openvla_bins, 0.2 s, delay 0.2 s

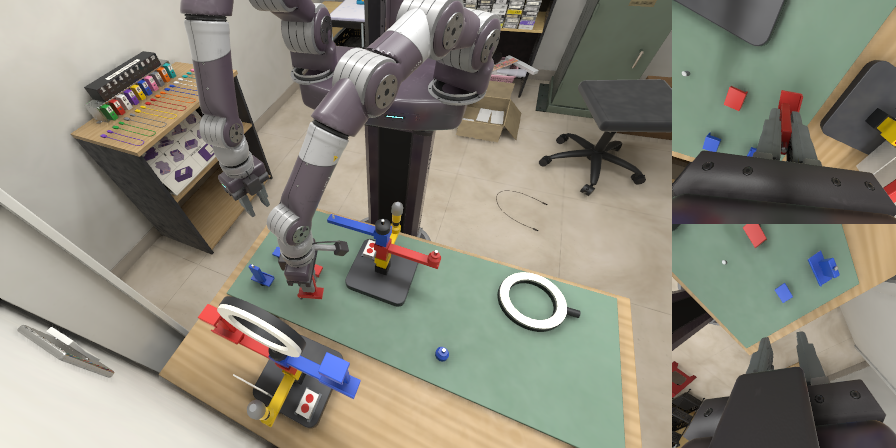R -197 -46 792, 11 61 78, -72 59 -36, 33. L -63 140 751, 10 63 77, -13 78 -62, 13. Base. Camera 765, -11 -62 -78

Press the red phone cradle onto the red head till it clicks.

128 128 128 128 128 128 91 154 123 114 122 90 84 1 128 128 128
